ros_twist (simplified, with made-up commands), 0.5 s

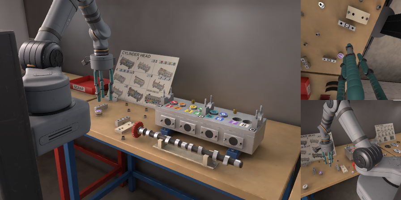R 494 236 948, 0 0 -100, -53 -85 0, 47. Base. Camera -318 -641 1359, 75 56 -34, 60 -80 0

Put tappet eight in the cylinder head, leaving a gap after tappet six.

twist: {linear: {x: -0.075, y: 0.266, z: -0.070}, angular: {x: 0.00, y: 0.01, z: 0.20}}
gripper: {position: 0.047}
cmd_vel: {linear: {x: 0.000, y: 0.000}, angular: {z: 0.000}}
